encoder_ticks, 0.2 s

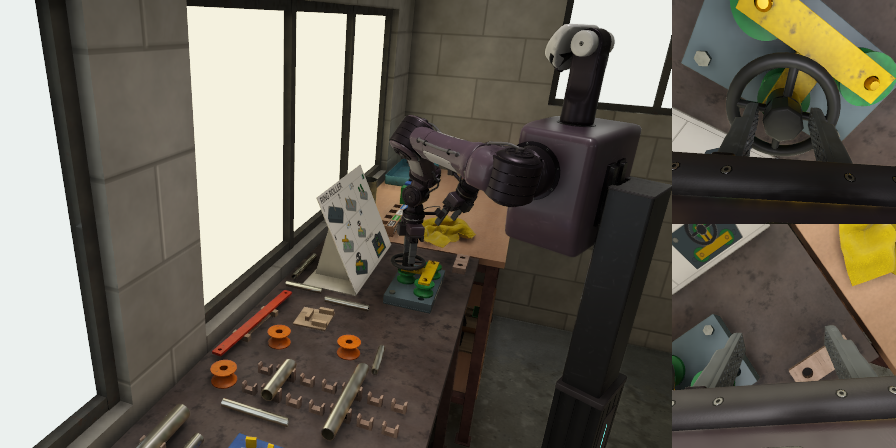R joints 46 61 -55 112 -69 -40 -52, 519 -265 183, 47 -3 -88, -8 -100 -1, 76. L joints 96 -6 -128 71 -55 17 -136, 498 -40 116, 0 1 -100, -80 60 0, 48. Torso joints 931. Base. Camera -395 1213 822, 65 -66 -37, -70 -71 4
2570,2739,1427,3323,1258,1593,1454,76,3143,1975,595,2856,1421,2245,498,48,931,0,0,2048

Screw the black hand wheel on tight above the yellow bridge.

2570,2740,1427,3323,1258,1593,1454,76,3104,1997,659,2835,1358,2201,743,48,931,0,0,2048
